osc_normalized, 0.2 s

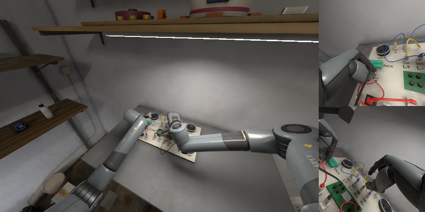R 634 -68 982, 49 1 -87, 87 1 50, 11, tips 17 28 124, 25 66 125, 6 44 75, -13 40 66. L 677 103 915, 8 -25 -97, -98 -20 -3, 0, tips 14 -41 123, 24 -54 126, 6 -48 122, -14 -43 57. Base. Head 0 36. Camera 136 0 1471, 81 0 -59, 0 -100 0

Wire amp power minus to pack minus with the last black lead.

[0.000, 0.000, 0.000, 0.000, 0.000, 0.000, 0.77, 0.000, 0.000, 0.000, 0.000, 0.000, 0.000, 0.000, 0.000, 0.000, 0.000, 0.000, 0.000, 0.004, -0.001, -0.028, 0.000, 0.000, 0.000, 1.00, 0.000, 0.000, 0.000, 0.000, 0.000, 0.000, 0.000, 0.000, 0.000, 0.000, 0.000, 0.000, 0.000, 0.000, 0.000, 0.000, 0.000]
